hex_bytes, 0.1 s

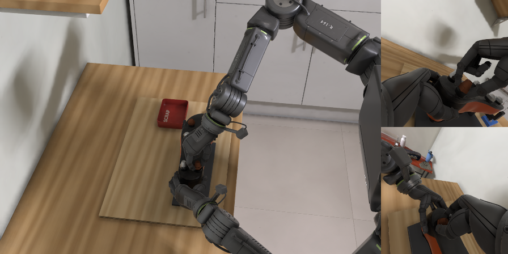R 17 965 885, 2 100 1, -89 2 -46, 5, tips 13 27 104, 13 52 105, 5 36 54, -8 33 50, -18 33 44. L -1 1011 884, 14 26 96, 99 0 -15, 59, tips 13 -4 105, 18 -77 106, 3 -76 106, -10 -74 102, -23 -73 92. Base. Camera 1118, 0 68 73, 100 0 0

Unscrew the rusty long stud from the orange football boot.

8008088017FF7FA658FFF8008008008008008008008008008008008007FC80C7F2800800800800800800733800800800800800800800800800800800800800800800800800800
